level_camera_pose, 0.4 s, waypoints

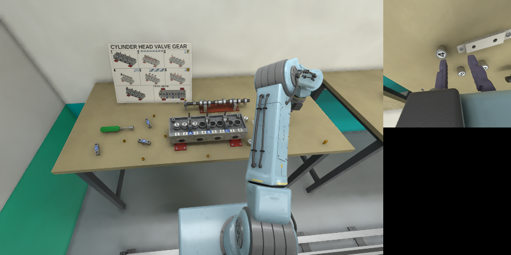R 483 591 593, 0 100 0, -100 0 5, 36. Base. Camera 672, 0 76 64, 100 0 0
R621648398500600500400500505036 B500500500

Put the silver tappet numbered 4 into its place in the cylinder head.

R629653399501600500401501517036
